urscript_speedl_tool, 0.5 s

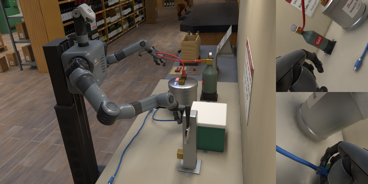R 191 813 1271, 24 96 -16, 59 -2 81, 1, tips 15 32 106, 25 58 109, 6 40 79, -13 42 57. L 132 679 1907, 32 93 17, -74 13 66, 18, tips 17 -22 108, 26 -70 109, 6 -44 75, -13 -40 66. Base. Camera 872, -4 42 90, 100 9 0

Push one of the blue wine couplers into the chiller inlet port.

speedl(in_tool([-0.007, 0.002, 0.003, 0.00, 0.00, 0.00]), a=5) # right
rq_move(255) # right
set_thumb([-0.001, 0.000, 0.003]) # right
set_index([-0.001, 0.004, 0.006]) # right
set_middle([0.000, 0.005, -0.010]) # right
set_ring([0.000, 0.000, 0.008]) # right
speedl(in_tool([0.000, 0.000, 0.000, 0.00, 0.00, 0.00]), a=5) # left
rq_move(206) # left
set_thumb([0.000, 0.000, 0.000]) # left
set_index([0.000, 0.000, 0.000]) # left
set_middle([0.000, 0.000, 0.000]) # left
set_ring([0.000, 0.000, 0.000]) # left
set_base([0.000, 0.000, 0.000])
